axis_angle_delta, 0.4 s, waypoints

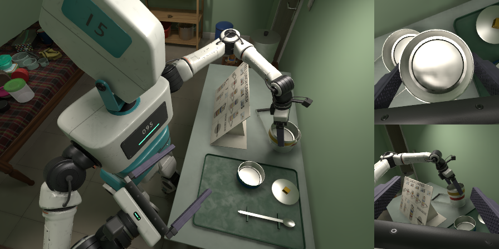R 345 -63 1275, 20 98 -7, 91 -21 -35, 128. L 525 419 1002, 34 5 -94, 15 -99 0, 115. Base. Camera 470 -227 1732, -36 49 -79, 83 56 -3

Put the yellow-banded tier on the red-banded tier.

right position: 0.0 0.0 0.0
left position: 1.0 3.4 -0.7; gripper: 10.5
base: 0.0 0.0 0.0
